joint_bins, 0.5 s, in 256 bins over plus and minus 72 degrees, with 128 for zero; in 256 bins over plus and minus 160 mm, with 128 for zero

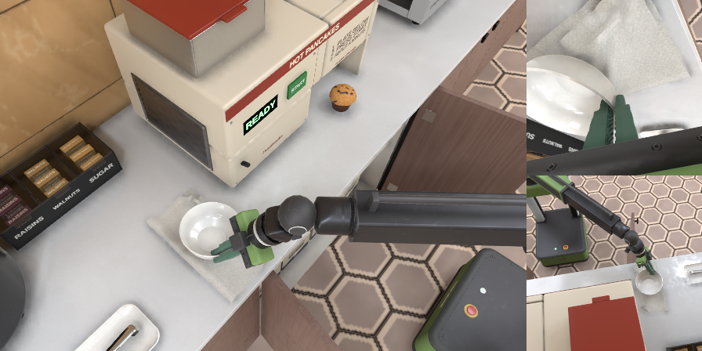R joints -40 316 1 -50 -28, 816 642 59, 48 42 -77, -85 45 -28, 6. Torso joints 587. Camera 503 858 953, 36 -42 -84, -75 -66 1

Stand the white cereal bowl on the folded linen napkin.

128 141 128 122 128 0 128
